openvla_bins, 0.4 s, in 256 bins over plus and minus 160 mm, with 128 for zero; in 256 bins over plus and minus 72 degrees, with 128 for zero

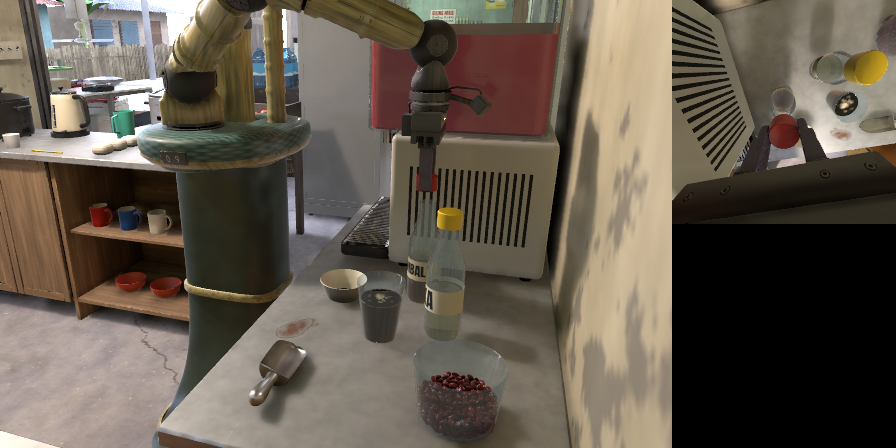R 158 -77 918, 1 94 34, -28 33 -90, 37. Camera 465, 0 -94 -33

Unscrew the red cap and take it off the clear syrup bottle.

76 136 100 128 141 133 0
